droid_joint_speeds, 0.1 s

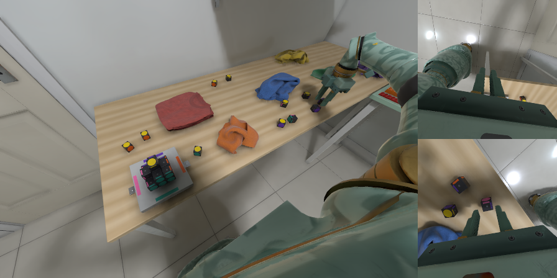R joints 95 82 -85 46 -119 102 50, 404 -742 61, 1 -1 -100, -88 47 -1, 36. L joints 90 75 -52 136 158 -140 22, 373 311 183, -1 0 -100, 100 -8 -1, 12. Torso joints 186. Base. Head -30 52. Camera 202 -37 451, 53 -31 -79, -50 -87 0

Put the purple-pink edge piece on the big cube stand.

[-0.22, -0.09, -0.01, -0.14, 0.25, -0.25, 0.04, 0.67, -0.01, 0.01, 0.01, 0.00, -0.01, 0.01, -0.02, 0.89, 0.000, 0.000, 0.000, 0.00, 0.00, 0.00]
